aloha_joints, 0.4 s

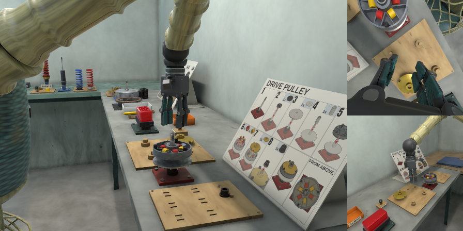R joints 128 32 51 118 -66 -65 -134, 623 -87 928, -4 -3 -100, -39 92 -1, 47. Torso joints 561. Camera 122 -948 1186, 49 84 -23, 87 -50 0
[2.226, 0.556, 0.890, 2.052, -1.146, -1.134, -2.347, 0.42, 0.561]

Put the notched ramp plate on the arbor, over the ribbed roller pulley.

[2.122, 0.421, 0.922, 1.897, -1.169, -1.087, -2.406, 0.42, 0.560]
